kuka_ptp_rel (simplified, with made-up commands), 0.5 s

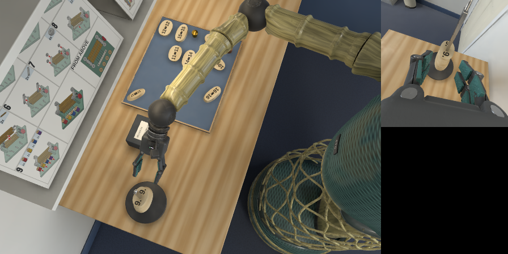R joints 74 22 97 96 90 49 -22, 735 224 214, 3 71 -71, 100 -3 2, 63. Torso joints 713. Base. Camera 527 401 1369, 10 -31 -95, -95 -30 0

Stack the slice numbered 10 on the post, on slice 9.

PTP_REL {A1 -4.01, A2 9.80, A3 3.38, A4 2.99, A5 11.75, A6 6.62, A7 -20.92}
SET_torso({t1 1.7})
